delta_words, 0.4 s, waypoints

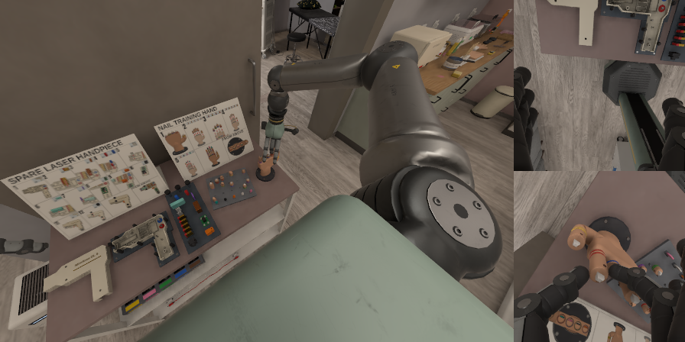R 75 571 558, -1 100 -5, -24 -5 -97, 19, tips 0 -19 143, 23 81 144, 0 17 146, -23 81 144. L -491 355 37, 0 100 0, 82 0 57, 126, tips 0 76 145, 23 -74 147, 0 -74 147, -23 -74 147. Base. Head -35 53. Camera 746, 0 80 60, 100 0 0

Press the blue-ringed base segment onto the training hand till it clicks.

R left 24 up 43 near 10 ccw 3 open 2t500500501i500511494m500502500r500510494 L right 0 tipaway 0 B500500500
